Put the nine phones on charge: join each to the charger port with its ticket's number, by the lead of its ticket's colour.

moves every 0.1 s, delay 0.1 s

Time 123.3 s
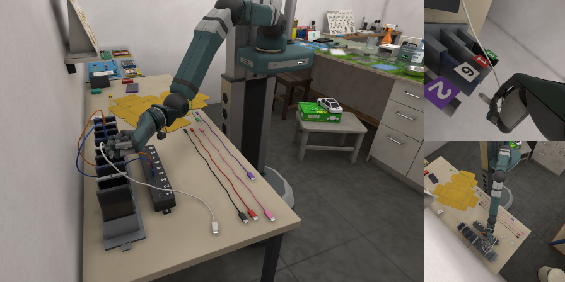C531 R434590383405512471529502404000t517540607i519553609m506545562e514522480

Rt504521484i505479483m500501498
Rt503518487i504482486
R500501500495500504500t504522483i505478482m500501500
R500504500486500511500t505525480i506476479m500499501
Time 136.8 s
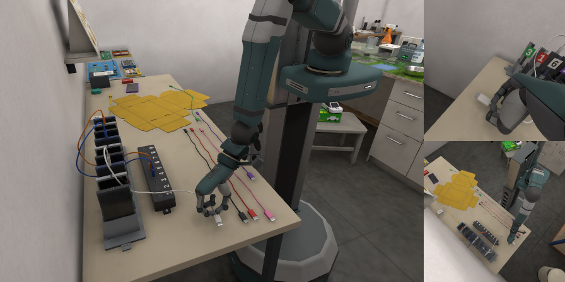C531 R502634370511595470406499465000t518538606i519552608m507544567e541501416

R503471489506482516500t502512494i503489493
R503472488506482517500
R503475488506482517500t502513493i503488492m500500499
R503477487506482517500
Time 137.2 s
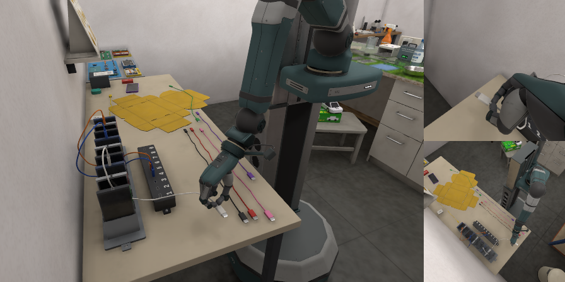C531 R503622366495597478421483441000t517538607i519552608m507545565e546493418

R504479485506483518500t502514492i503487491m500500499
R504481484506483518500
R504484484507483518500t502515491i503486490m500500498
R504485483506484519500
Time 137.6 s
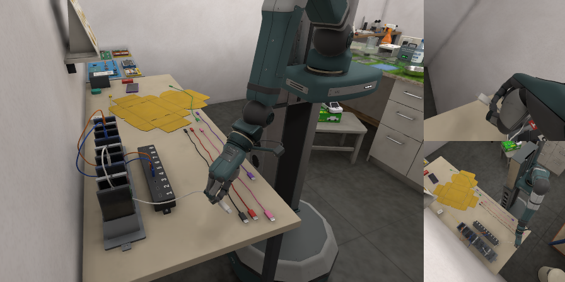C531 R503612360471594484449470419000t517538607i519552609m507545564e552488417

R504487482506484519500
R504489481506485520500t502516490i503484489
R504490481506485520500i503485489
R504491481506486520500
